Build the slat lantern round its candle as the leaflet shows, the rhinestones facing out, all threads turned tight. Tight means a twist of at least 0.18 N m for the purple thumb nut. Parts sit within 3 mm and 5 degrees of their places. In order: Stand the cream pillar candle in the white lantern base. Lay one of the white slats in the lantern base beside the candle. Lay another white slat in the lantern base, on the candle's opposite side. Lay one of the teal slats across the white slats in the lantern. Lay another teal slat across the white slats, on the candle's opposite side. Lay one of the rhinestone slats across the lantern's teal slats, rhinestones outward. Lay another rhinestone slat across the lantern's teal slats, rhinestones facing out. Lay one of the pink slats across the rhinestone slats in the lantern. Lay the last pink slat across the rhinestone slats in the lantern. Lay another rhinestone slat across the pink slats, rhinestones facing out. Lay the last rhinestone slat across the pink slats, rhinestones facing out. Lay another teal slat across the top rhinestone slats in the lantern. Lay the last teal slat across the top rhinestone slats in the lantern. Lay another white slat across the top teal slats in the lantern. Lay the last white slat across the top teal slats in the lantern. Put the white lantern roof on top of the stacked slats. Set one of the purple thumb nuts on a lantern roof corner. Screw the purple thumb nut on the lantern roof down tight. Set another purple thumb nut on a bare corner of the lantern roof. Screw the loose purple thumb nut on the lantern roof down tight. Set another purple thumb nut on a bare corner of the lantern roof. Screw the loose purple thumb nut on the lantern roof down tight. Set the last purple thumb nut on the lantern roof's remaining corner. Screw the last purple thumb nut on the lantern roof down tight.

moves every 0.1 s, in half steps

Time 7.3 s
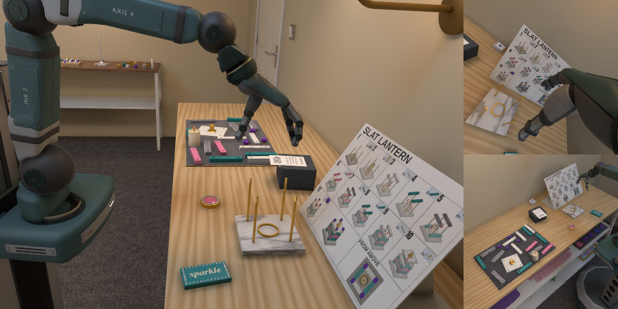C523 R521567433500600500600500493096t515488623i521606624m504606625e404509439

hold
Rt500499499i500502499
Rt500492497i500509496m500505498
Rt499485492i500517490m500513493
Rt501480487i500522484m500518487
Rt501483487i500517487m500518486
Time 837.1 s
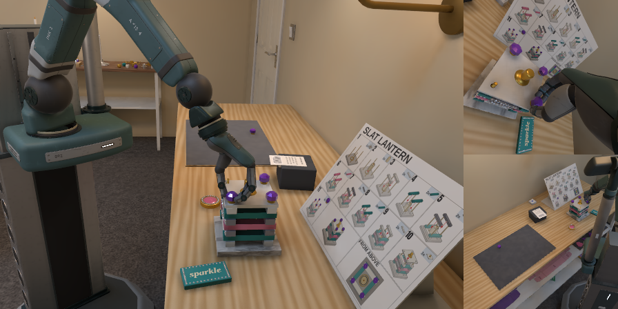C523 R504599427488599488596509474018t515532624i521566625m504564625e420489469

R498498497520536493500t502523491i499485495m500490496
R497498495520536493500t504526489i499483494m500489495
R497498495520538490500t505529487i499482493m501488495
R497498495519538489500
R497498495519536489500
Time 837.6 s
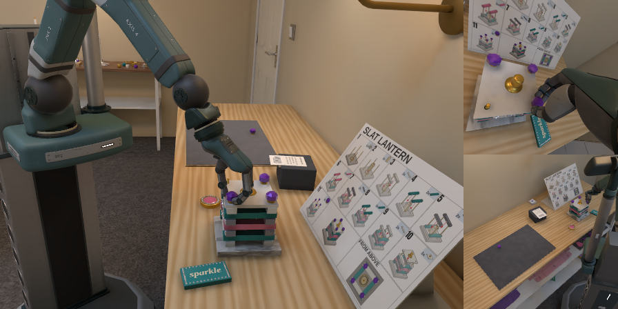C523 R504599427497599510583508445017t513533623i522565625m504564625e419489468

R497498495517534490500
R496498498510522493500
hold
Rt509529488
hold
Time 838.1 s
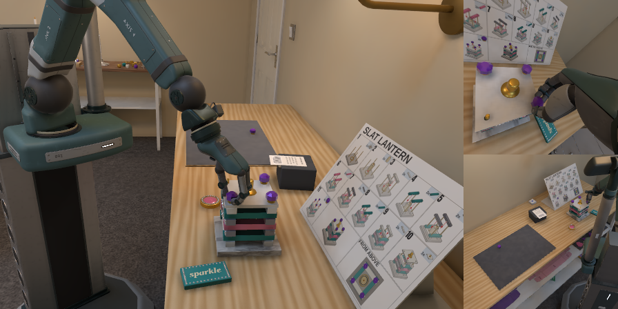C523 R504599427503599516576508435017t512533623i521565625m504564625e419489468

R499498498502502499500
R497498500505510497500
R497498500508518494500
R496498498510522490500
R496498498510522490500t510529487
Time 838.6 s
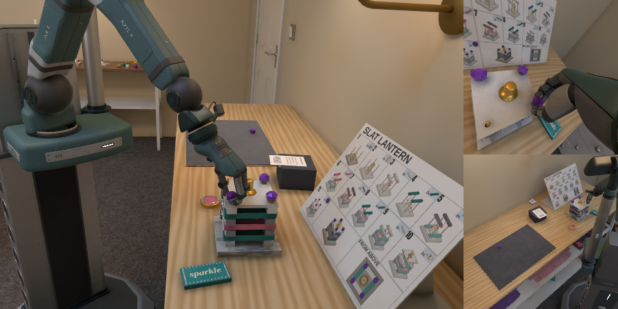C523 R504599427511597521567508426017t513533623i521565625m505563625e418488468

R497498500510522490500
R497498500509520489500
R497498500506514491500
hold
hold
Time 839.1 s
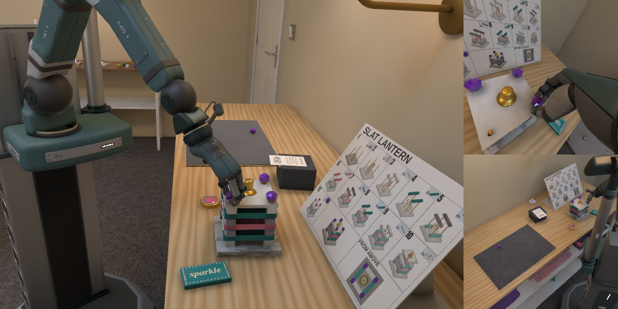C523 R503599427519595524559508419017t514532623i521565625m505563625e417488468

R503496500496488508500t507523491i499486495m500491497
R504496502490474514500t503508498i500495499m500497499
R504496502486470515500t500499500i500501500m500501500
R505496504488470514500t499497500i500503500m500504500
R505496504486472512500t499496500i500505500m500506500
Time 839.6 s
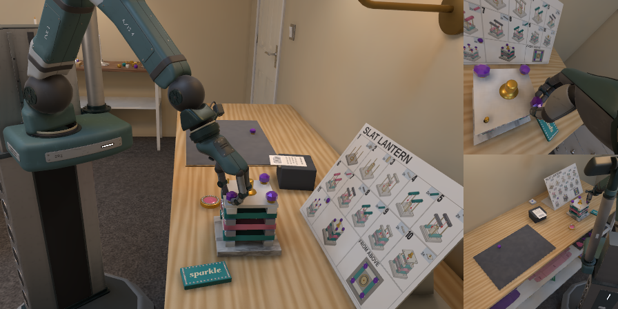C523 R504598427503599516575509434023t514529624i522568625m504566625e418489468

R502500503486470512500t500492500i500507500m500507500
R501502504482462513500t501492500i500504500
R502500506476452515500t501495500i499500500
R503500508472448513500
R502500506471448511500
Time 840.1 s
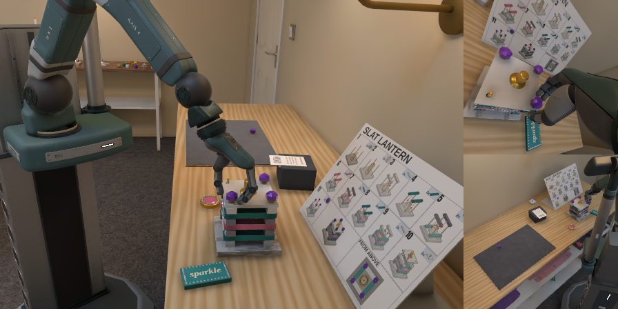C523 R504599427489599493594508467035t515522624i521572625m504572625e420489469

R499502506470448509500
R497502507466448507500
R499502508462446502500
R497502510463450499500
R496500505476470500500
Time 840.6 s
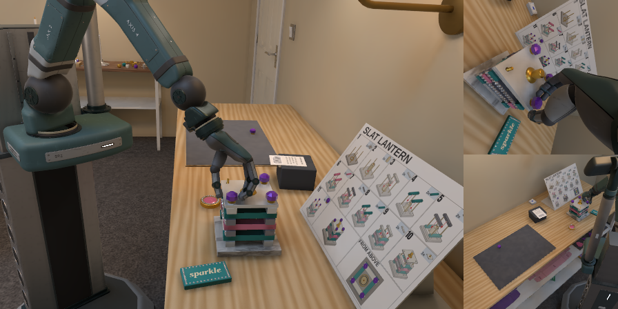C523 R503599428497591458599509511035t515522624i521571625m504572625e418488471

R498500501
hold
R500500500500500500500
R500500500
Rt500504500i500497500m500496500
hold
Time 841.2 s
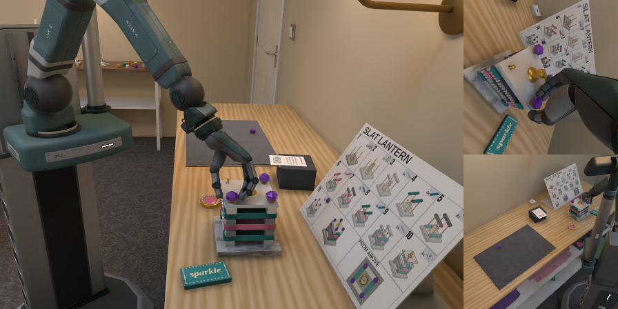C523 R504599428497590456599509513031t515523624i521570625m504570625e418488471

Rt500504500i500497500m500496500
Rt500503500i500497500m500496500
Rt500503500i500501500m500496500
Rm500499500
Rt500503500m500501500
hold
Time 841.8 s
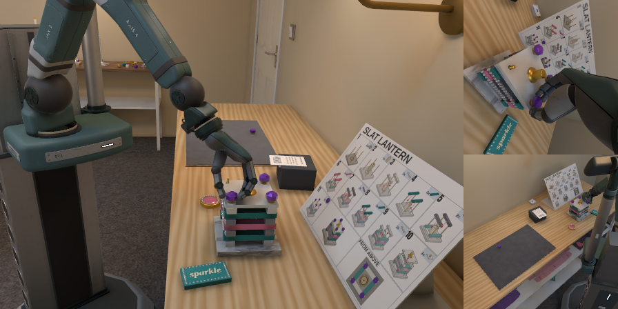C523 R504599428497590457599509513024t515529624i521570625m504567625e418488471

Rt500503500i500501500
Ri500499500m500498500
Rt501513496i500490498m500494498
Rt503525490i500483495m500490496
Rt503525490i500484495m500490496
Rt502521492i499486496m501491497
Rt502519493i499488497
Rm501492498
hold
R499500498502502499500
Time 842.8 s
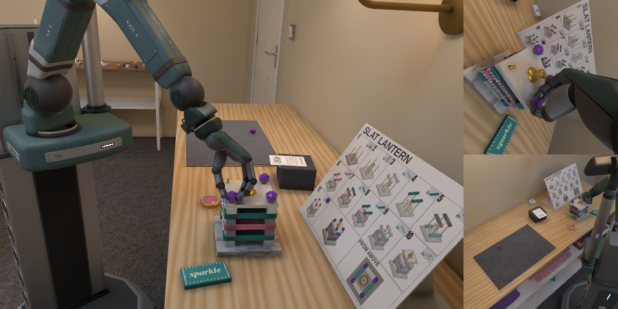C523 R504599428498590457599509513018t515532623i521567625m504565625e418488471

R500500497507510500500
R502500496514516502500
R502500496517520503500
R501500494517522500500t503523491i499486496m500491496
R501500494516522498500t504527489i499484495m500491496
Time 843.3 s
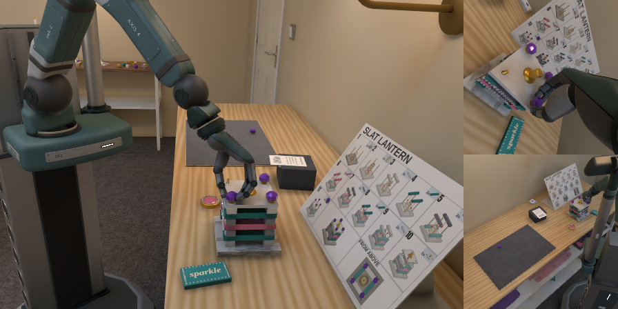C523 R504599428492594468600508499018t514532623i521566625m504564625e419488470

R499500496514522500500t505529487i499482494m500490496
R501498494514520500500i499483494
R501498494514522500500t507529487
R501498494513522498500
R499498496513522498500
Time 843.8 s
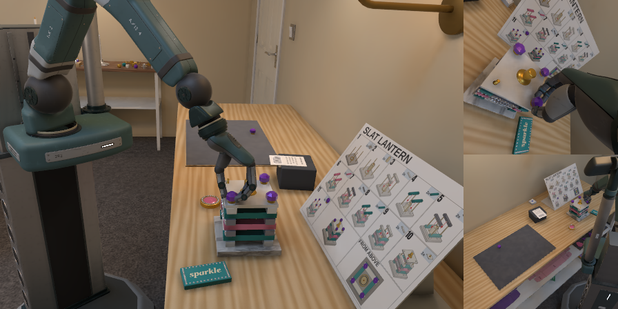C523 R504599428488598484598509480017t512533623i522565624m504564624e420489469

R499498496512522496500
R499498496512520496500
R499498496512520496500t510529487
R499498496512520496500
R499498496508514497500
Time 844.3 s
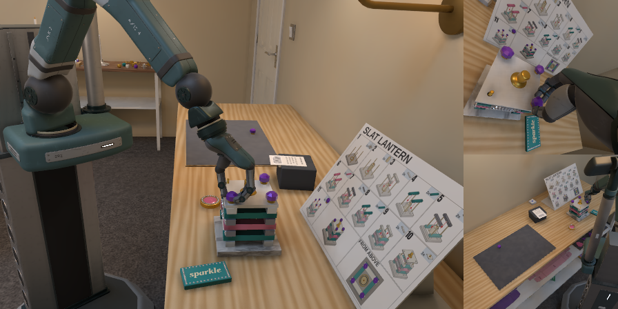C523 R504599427489599497593509463017t511533623i522565624m504564624e420489469

hold
hold
R500500497504508499500t511529487i498483494
R500500497509516496500
R499498496511520495500
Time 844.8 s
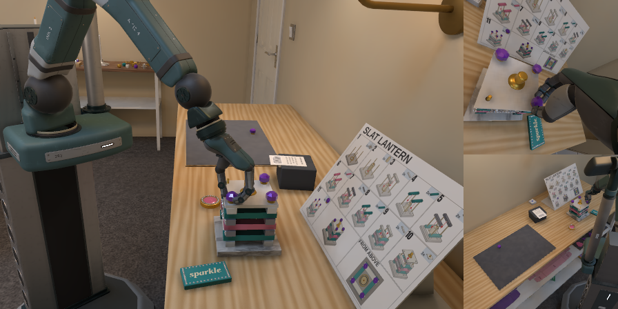C523 R504599427491600502590508456017t512533623i522565624m504563624e420489468

R499498496511520495500
R500500497511520495500
R500500497510520493500t511530487
hold
hold
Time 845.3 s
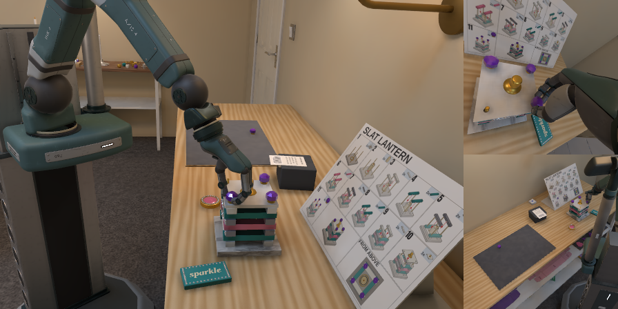C523 R504599427497599510582508444017t512532623i522565624m503563624e419489468

Rt512530486
hold
R500500500503502500500
R499500498506510498500
R500500497508516494500
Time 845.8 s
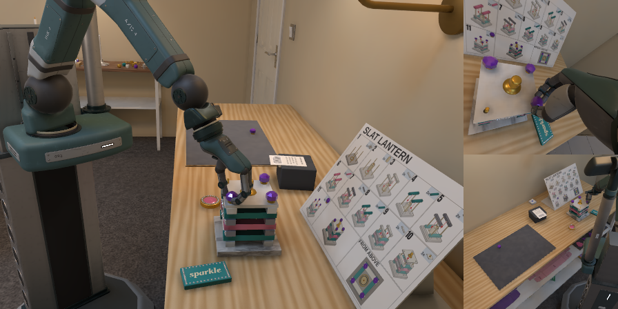C523 R504599427498599512581509441017t513533623i522565624m503563624e419489468

R499500498510520493500
R499500498510520493500
R499500498509520491500
R499500498509520491500t512530486m501492497
R500500497507514495500
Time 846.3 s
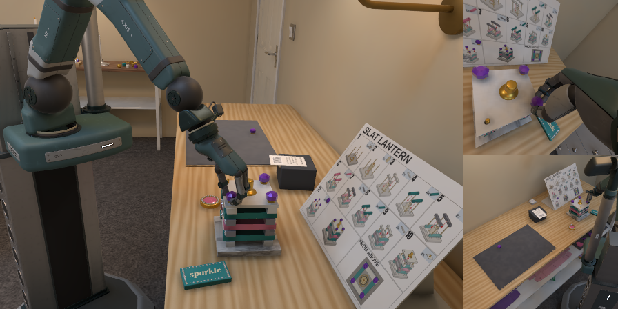C523 R504599427507598519571508430017t513533623i522565625m503564624e418488468

R502500499
hold
hold
R502500499505508497500
R500500500507516493500
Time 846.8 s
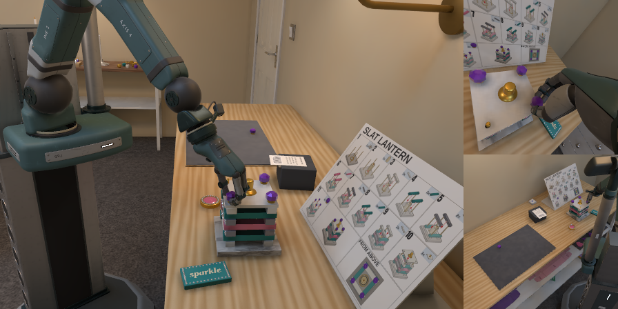C523 R503599427512597521566509425017t513533623i522565625m504564624e418488468

R500500500509518491500t513530486
R499500498509518491500
R502500499505512494500
hold
hold
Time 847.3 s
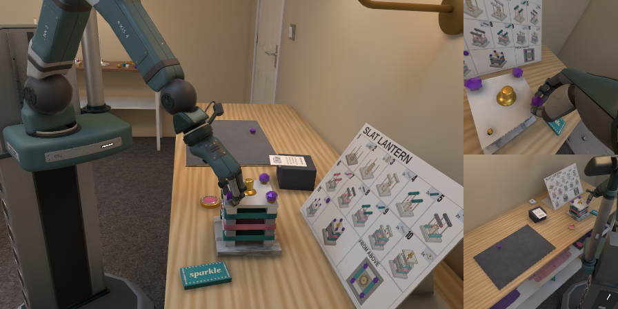C523 R503599427519595524559508420017t514533623i522565625m504564624e417488468

R504498502495490506500t511523491i498486495m501493498
R506496501489476513500t504508498i499495499m500498500
R507496503489472515500t500499500i500501500m500501500
R507498503488472514500t499497500i501503500m500504500
R504498502486470512500t500496500i501505500m500506500
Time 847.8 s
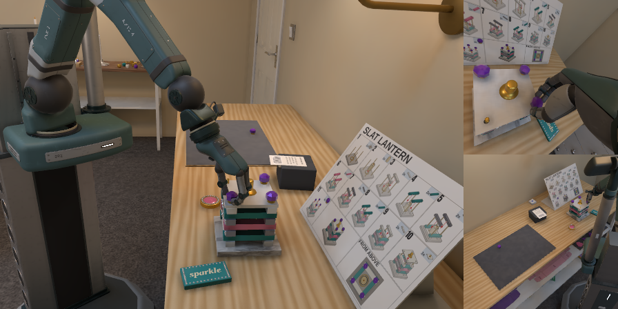C523 R504599427504599517574508434023t514529624i522568625m504566624e418489468

R502498503485468513500t501492500i500507500m500507500
R503500505480460514500t501492500i499503500m500503500
R502502506476450515500t501495501i499500501m500501501
R500500507470446514500m500500501
R500500507469446512500i500499500
